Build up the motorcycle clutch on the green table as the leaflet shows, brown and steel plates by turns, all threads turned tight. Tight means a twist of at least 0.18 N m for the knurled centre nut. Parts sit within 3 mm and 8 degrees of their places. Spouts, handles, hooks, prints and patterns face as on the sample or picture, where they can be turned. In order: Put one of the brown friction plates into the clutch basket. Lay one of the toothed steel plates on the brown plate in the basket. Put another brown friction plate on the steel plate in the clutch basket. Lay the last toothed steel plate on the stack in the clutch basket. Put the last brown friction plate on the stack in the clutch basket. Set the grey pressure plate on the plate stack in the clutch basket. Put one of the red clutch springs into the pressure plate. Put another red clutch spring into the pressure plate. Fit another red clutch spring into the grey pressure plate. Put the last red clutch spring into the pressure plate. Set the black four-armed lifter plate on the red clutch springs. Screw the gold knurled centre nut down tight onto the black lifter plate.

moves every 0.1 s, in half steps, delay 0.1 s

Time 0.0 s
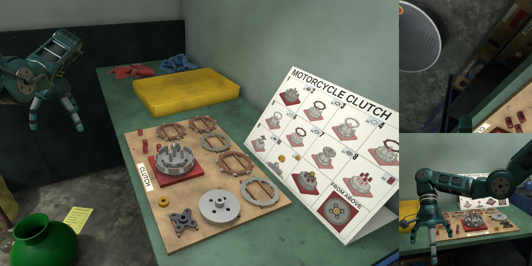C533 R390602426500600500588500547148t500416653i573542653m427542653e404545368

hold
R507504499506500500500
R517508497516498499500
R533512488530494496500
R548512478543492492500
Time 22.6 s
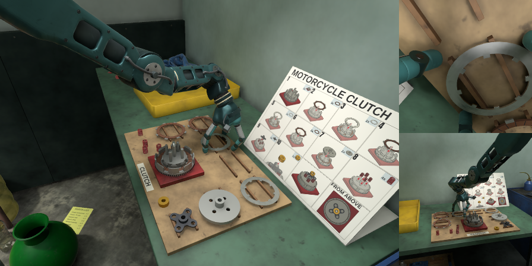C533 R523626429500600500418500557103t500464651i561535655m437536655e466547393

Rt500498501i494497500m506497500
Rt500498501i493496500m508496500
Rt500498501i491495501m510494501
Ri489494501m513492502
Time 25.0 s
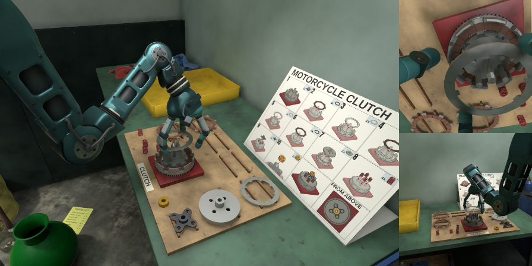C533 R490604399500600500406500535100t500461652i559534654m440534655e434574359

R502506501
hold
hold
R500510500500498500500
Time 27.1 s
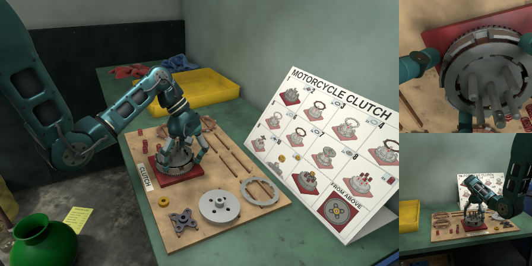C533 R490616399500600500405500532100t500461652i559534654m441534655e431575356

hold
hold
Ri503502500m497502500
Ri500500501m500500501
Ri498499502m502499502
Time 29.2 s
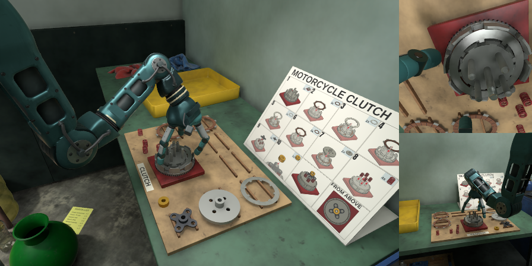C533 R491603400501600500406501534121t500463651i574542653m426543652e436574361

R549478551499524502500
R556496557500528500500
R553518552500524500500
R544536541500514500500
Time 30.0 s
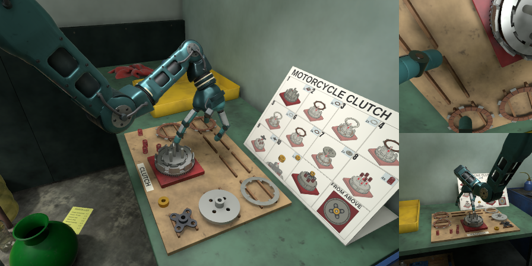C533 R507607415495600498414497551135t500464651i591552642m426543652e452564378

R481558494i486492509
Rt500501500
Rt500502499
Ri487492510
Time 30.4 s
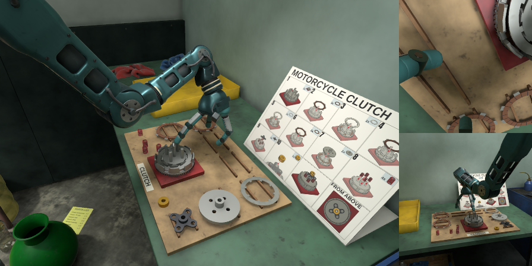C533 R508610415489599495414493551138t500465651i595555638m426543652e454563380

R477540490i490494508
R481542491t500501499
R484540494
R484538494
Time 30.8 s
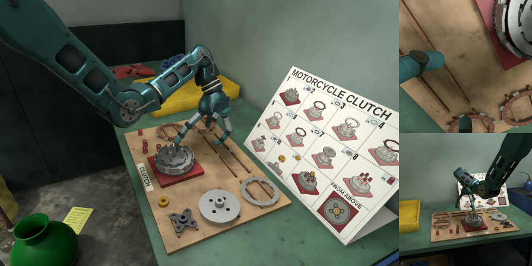C533 R508610415489599495414493551137t500466650i597556636m426543652e454562380

R486536495
R488534495i492495507
R490534496
hold
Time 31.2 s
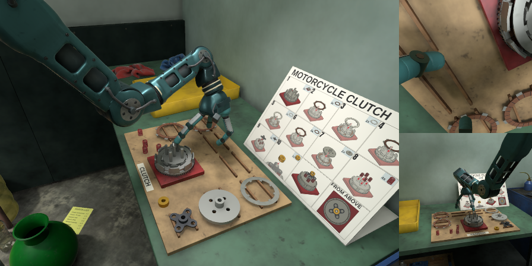C533 R509611416490599496414494551140t500467649i600558633m426543652e455562380

hold
hold
R481524491i493496506
R478520491
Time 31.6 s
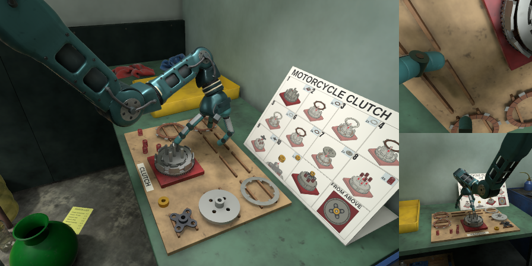C533 R509611416491600496414495552140t500467649i601558632m426543652e454562380

R478516491
R480516493i495497505
R483518493
R484520494i498499502
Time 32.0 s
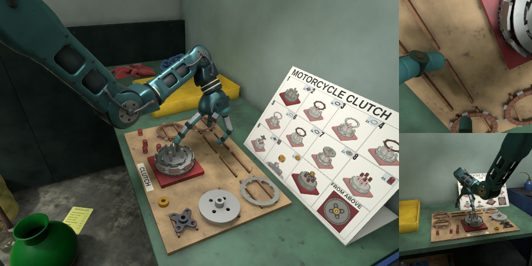C533 R509610416493600497414496552139t500467649i599557634m426543652e453563379

hold
hold
R487510497
R493496499
R500476503i499499501
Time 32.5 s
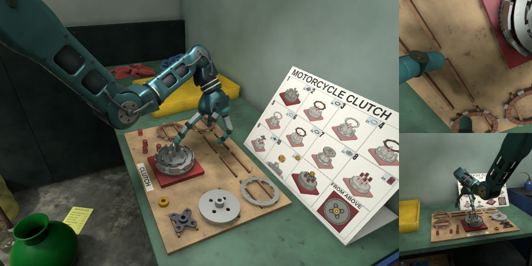C533 R509609416495600498414497552138t500467649i598557635m426543652e453564379

R502460504
R499450502504496493500
R491452498503488497500
R477468490501484498500
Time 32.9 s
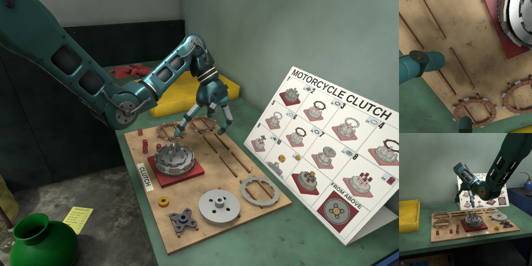C533 R508599416499600500413499549138t500467649i598556635m426543652e452564378

R461484484501480498500
R451494480500478500500
R448500481500476500500
R449504482500476500500
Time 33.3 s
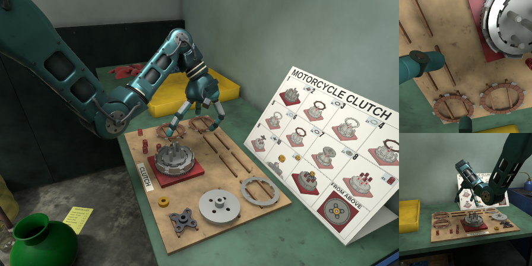C533 R499597412500600501406500534138t500467649i598556635m426543652e445569373

R449506482500478500500
R451506480499478502500
R451504480499478502500
R449504482500478500500
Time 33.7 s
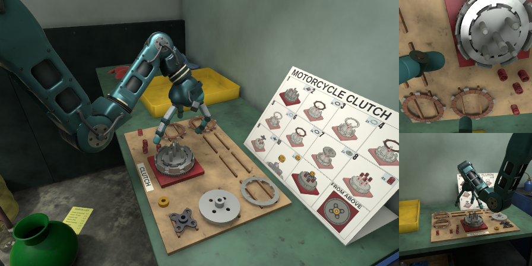C533 R488598408500600500402500518138t500467649i598556635m426543652e437573365

R449504482500478500500
R458504484500480500500
R470502489500486500500
R484502494
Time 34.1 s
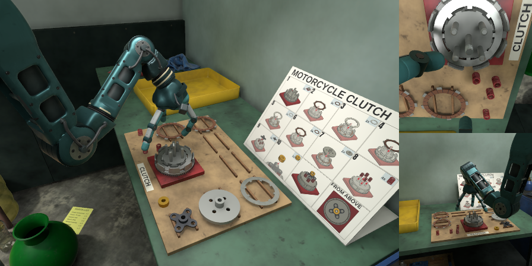C533 R479599405501600500400501504138t500467649i598556635m426543652e431575358

R496502499499498502500
hold
hold
R498506511
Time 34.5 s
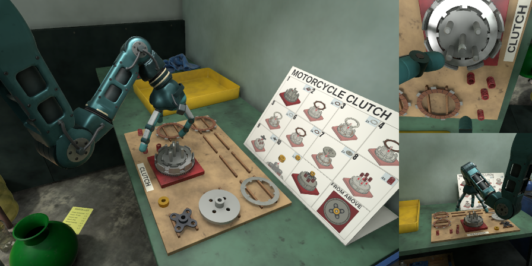C533 R479599405500600500400500503138t500467649i598556635m426543652e430575358

R499512523
R498520530
R498526530
R498536520
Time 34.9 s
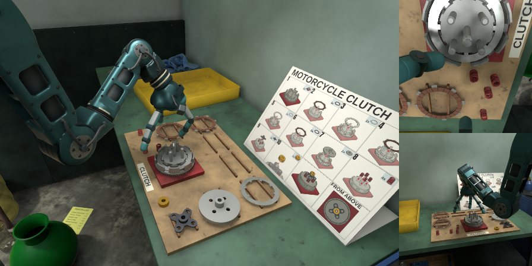C533 R478603411500600499400500503138t500467649i598556635m426543652e431574360

R499544507
R500546500
R500542500
R500534500
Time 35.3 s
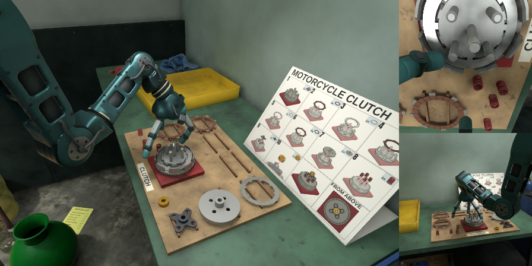C533 R478612411500600500400500503138t500467649i598556635m426543652e430575358

R500524500
R500512503
R500504503
R502500504
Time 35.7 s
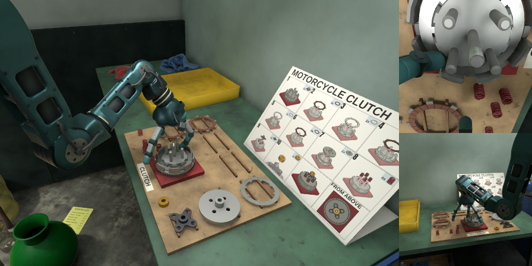C533 R478615412500600500400500503138t500467649i598556635m426543652e429575357

R502500504
R502502504
R502502504
hold
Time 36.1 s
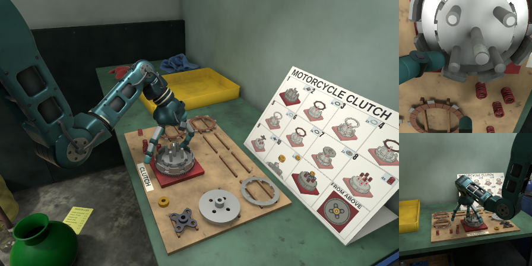C533 R479616413500600500400500503138t500467649i598556635m426543652e430575358

hold
hold
R500484500
R500464500
R500440503
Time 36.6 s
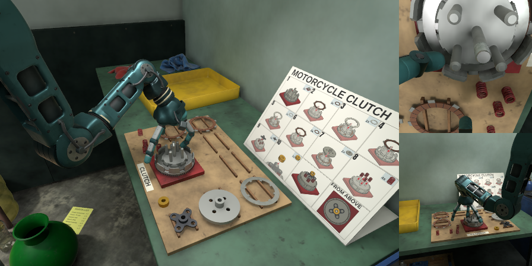C533 R479613413500600500400500503138t500467649i598556635m426543652e430575359

R501424511500502500500
R506438545500506500500
R509466580500508500500
R512490601499510502500
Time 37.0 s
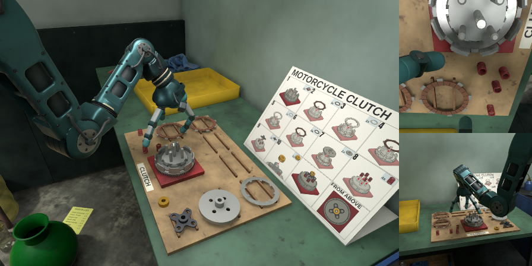C533 R479600419500600500400500506138t500467649i598556635m426543652e435571370

R511506606499512502500
R511530600502512501500
R510550586503512500500
R508566566501510498500
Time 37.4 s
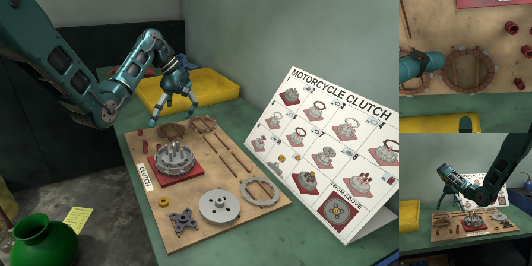C533 R482604441499600499401499514138t500467649i598556635m426543652e440564386

R506572548501508498500
R503562527
R501542511
R500522503
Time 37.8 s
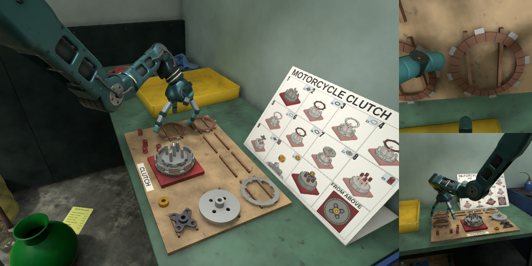C533 R483617449500600499402500519138t500467649i598556635m426543652e441560392

hold
hold
hold
Rt500498500i494497505
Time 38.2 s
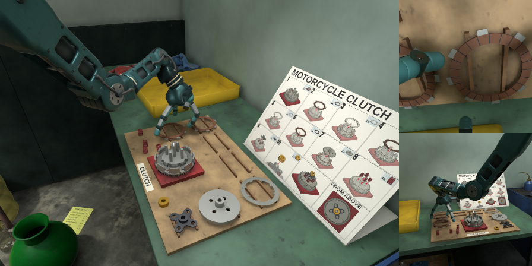C533 R483619450500600500402500519138t500467649i598556635m426543652e441560392

Ri489493509
Ri488493509
Ri489494508
Ri491495506
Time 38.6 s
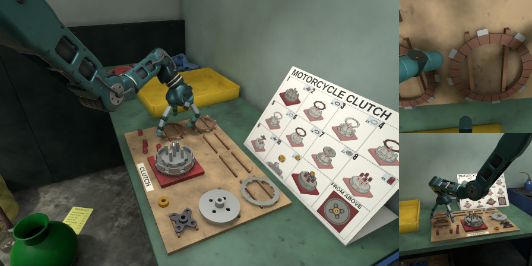C533 R483619450500600500402500519130t500465649i586549645m426543652e441560392

Ri491495506
Rt500499501i491495505
hold
Rt500499501
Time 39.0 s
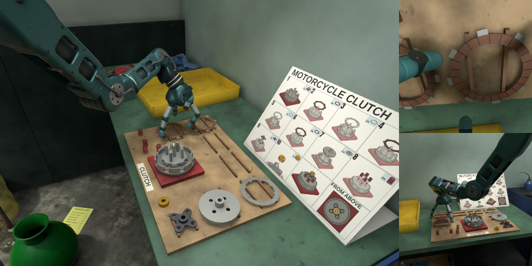C533 R483619450500600500402500519123t500464650i575544651m426543652e441560392

Rt500499501
hold
Rt500499501
R500502500
R500510500t500499500
R500520500
R500526500
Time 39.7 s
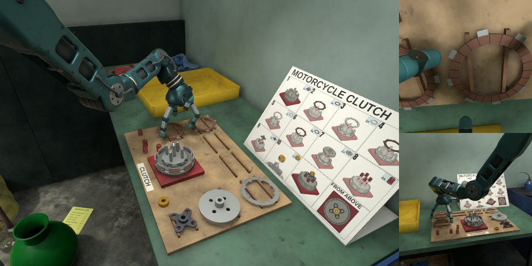C533 R483620450500600500402500519123t500462651i574543651m426543652e441560392

R500528500
R500522500
R500516500
R500508500
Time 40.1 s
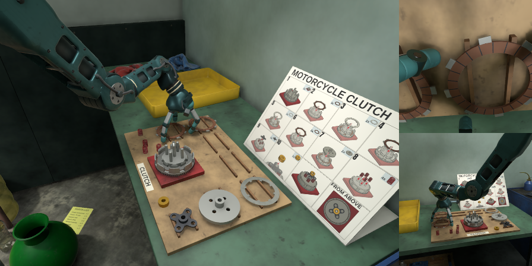C533 R483626450500600500402500519123t500462651i574543651m426543652e441560392

hold
R500500500
hold
Ri496498501m502499500
Ri494496502m504498501
Ri494496502m504497501
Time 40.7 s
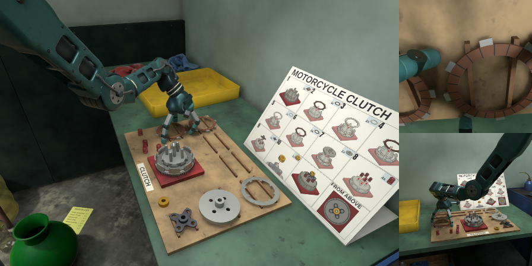C533 R483626450500600500402500519119t500462651i571541652m428542652e441560392

Ri494497501m505497501
Ri495497501m505497501
Ri496497500m505497500
Ri495497501m506497501
Rt500499501i494497501m507496502
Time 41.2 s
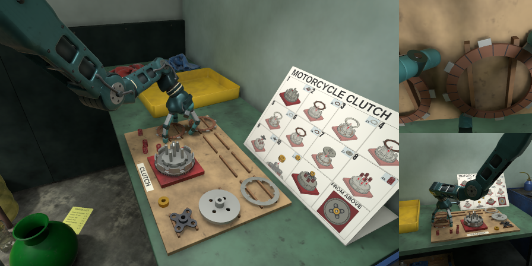C533 R483626450500600500402500519113t500462651i567539653m432539652e441560392

Rm510494502
Rt500499501m511493503
Rt500499500
Ri492496502m509495502
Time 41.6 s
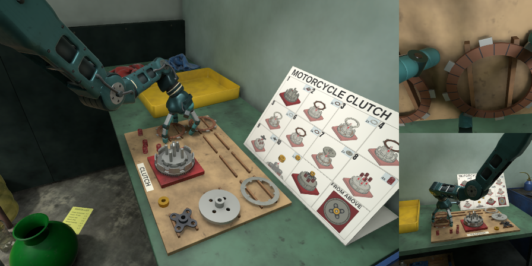C533 R483626450500600500402500519113t500461652i568539652m434538653e441560392

hold
R500498500
R500488500
R500474497500502500500
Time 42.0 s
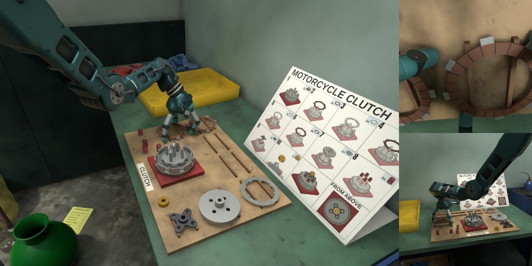C533 R483626450500600500402500519113t500460652i568539652m434538653e441560392

R501452487
R504432474500504500500
R507420456500506500500
R509416441500508500500
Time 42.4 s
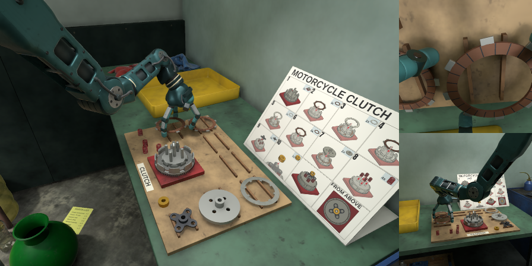C533 R483614446500600500402500521113t500460652i568539652m434538653e441563388

R512428426499508502500
R514446411499508502500
R516466400499506502500
R517482395498506499500
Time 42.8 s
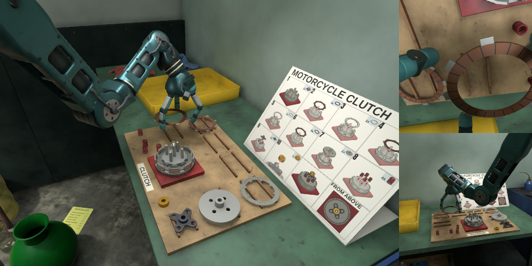C533 R486601429500600501404500527113t500460652i568539652m434538653e440568377

R517492393498508499500
R516500394499508502500
R514512406499508502500
R512524423
